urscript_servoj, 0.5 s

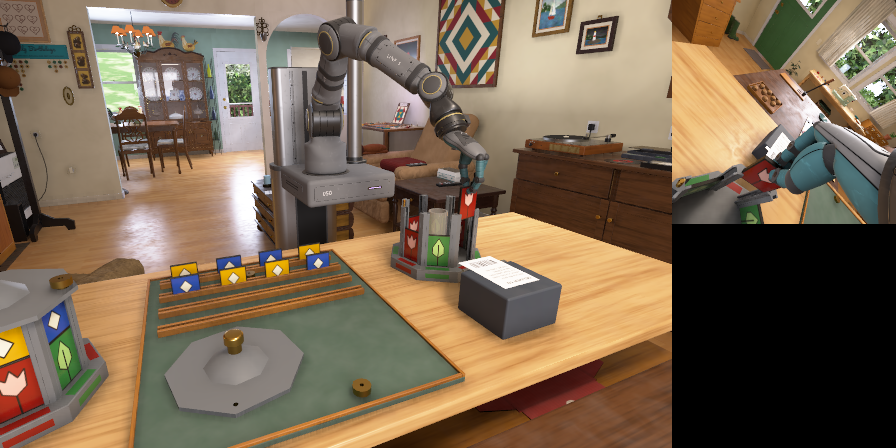R joints 14 33 31 93 -46 27 42, 599 100 193, 1 2 -100, 100 4 1, 1, tips 12 30 104, 18 42 105, 4 45 104. Torso joints 581. Base. Camera 1210 -458 381, -87 37 -32, 40 92 -2
servoj([0.2394, 0.5705, 0.5455, 1.6160, -0.7984, 0.4642, 0.7262])
rq_move(253)
set_thumb([0.012, 0.030, 0.104])
set_index([0.018, 0.042, 0.105])
set_middle([0.004, 0.045, 0.104])
set_torso([0.581])
set_base([0.000, 0.000, 0.0000])

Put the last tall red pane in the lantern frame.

servoj([0.0550, 0.6870, 0.3033, 1.6534, -0.9763, 0.2704, 0.9632])
rq_move(254)
set_thumb([0.014, 0.043, 0.100])
set_index([0.017, 0.038, 0.103])
set_middle([0.003, 0.043, 0.103])
